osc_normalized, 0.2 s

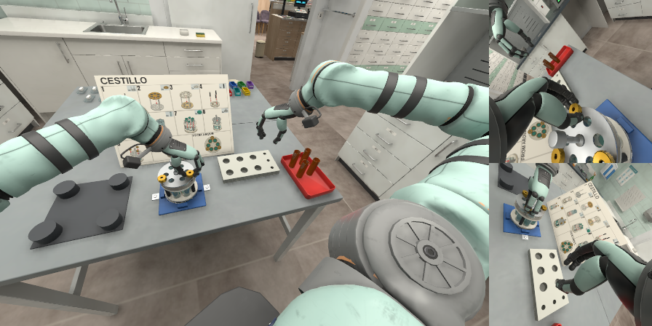R 397 -371 202, 0 0 -100, 94 34 0, 28, tips 13 19 104, 20 60 105, 5 59 105. L 468 -150 116, 0 0 -100, 35 93 0, 15, tips 14 -25 104, 20 -53 105, 5 -53 105. Base. Camera 139 -54 497, 52 -47 -71, -60 -80 9

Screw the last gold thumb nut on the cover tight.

[0.000, 0.000, 0.000, 0.000, 0.000, 0.000, 0.30, 0.000, 0.000, 0.000, 0.000, 0.000, 0.000, 0.000, 0.000, 0.000, -0.001, -0.003, -0.001, 0.000, 0.001, 0.192, 0.58, 0.011, 0.037, 0.007, 0.003, -0.020, 0.003, 0.000, -0.020, 0.004, 0.000, 0.000, 0.000]
